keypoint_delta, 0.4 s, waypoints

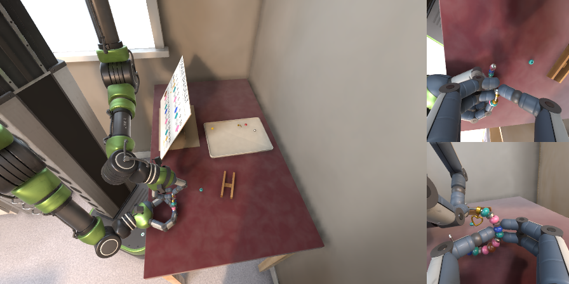R -110 694 259, 99 2 14, 14 5 -99, 8, tips 0 -13 129, 12 13 130, -12 13 130. L -126 658 306, 19 98 4, 96 -20 20, 0, tips 0 9 129, 12 -6 130, -12 -10 131. Base. Camera 732, 2 77 64, 100 -2 0

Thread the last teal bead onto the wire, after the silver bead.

R500500500500500496499500505t500502499i500499500m500500499 L505500475497495538488497538t500498500i500500500m500504498 B500500499
